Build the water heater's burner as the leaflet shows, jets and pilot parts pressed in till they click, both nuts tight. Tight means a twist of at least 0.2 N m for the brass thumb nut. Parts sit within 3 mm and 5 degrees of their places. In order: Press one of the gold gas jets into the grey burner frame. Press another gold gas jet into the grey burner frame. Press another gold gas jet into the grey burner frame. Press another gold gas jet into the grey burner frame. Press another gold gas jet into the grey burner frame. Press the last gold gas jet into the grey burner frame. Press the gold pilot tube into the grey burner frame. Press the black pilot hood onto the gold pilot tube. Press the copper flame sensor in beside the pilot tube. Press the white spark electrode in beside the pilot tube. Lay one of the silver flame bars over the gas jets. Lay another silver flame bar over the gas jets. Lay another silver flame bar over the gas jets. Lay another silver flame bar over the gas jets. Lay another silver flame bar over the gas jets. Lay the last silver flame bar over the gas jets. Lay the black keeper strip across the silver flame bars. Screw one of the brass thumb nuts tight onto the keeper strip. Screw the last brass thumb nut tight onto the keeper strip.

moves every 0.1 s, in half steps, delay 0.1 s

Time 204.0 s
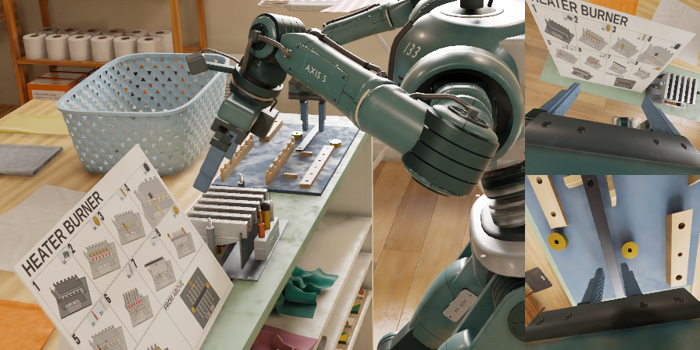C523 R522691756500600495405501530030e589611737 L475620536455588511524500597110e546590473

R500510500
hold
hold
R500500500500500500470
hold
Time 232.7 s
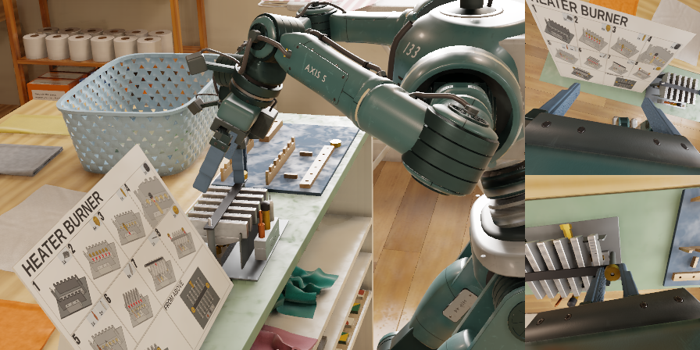C523 R481671644501600500523500597025e523612705 L475620536455588511524500597110e546590473

R502500499499610498500
R502500499499610498500e500502500
R502500499499608498500
R502500499499606498500
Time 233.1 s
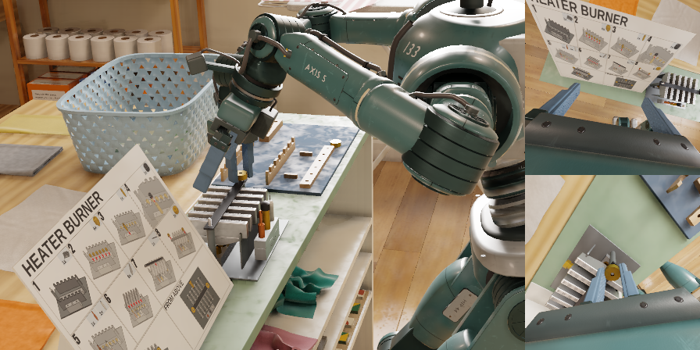C523 R481671644501600500585499553025e523612705 L475620536455588511524500597110e546590473

R502500499499602498500e500500500
R502500499499566498500
hold
hold
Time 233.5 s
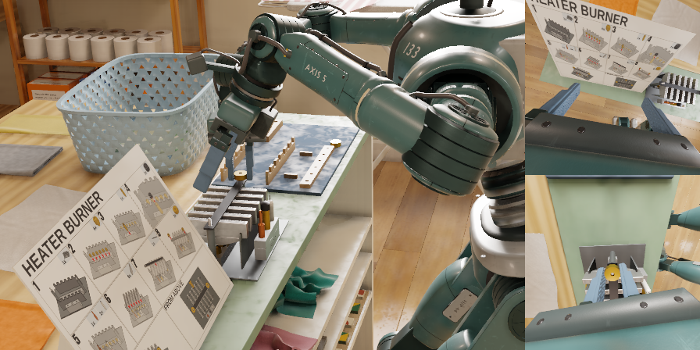C523 R481671644501600500599499490025e524612706 L475620536455588511524500597110e546590473

R502500499500500500500
hold
hold
R502500499500454500510
R502500499500406500507
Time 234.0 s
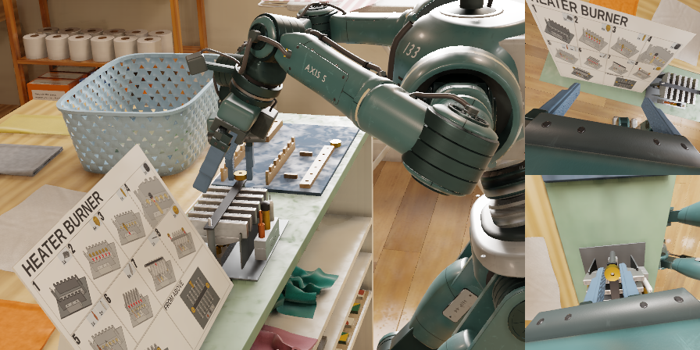C523 R481671644501600500599499488025e524612706 L475620536455588511524500597110e546590473

R500500500500384500500
R498498501501382502500e500494500
R500500500501382502500
R500500500501384502500
